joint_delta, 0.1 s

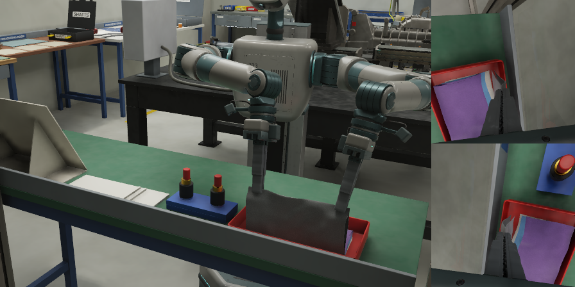R joints 101 -6 -99 54 -92 74 -22, 784 134 143, 36 7 -93, -93 12 -35, 2. L joints 94 42 -86 69 -90 76 -72, 812 338 143, 33 -16 -93, 93 -12 35, 2. Torso joints 623. Base. Camera 1835 376 645, -89 -30 -34, -32 95 1

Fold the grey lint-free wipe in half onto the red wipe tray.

R498518489558481487545501 L488529499553492477519501 T499 B500500500
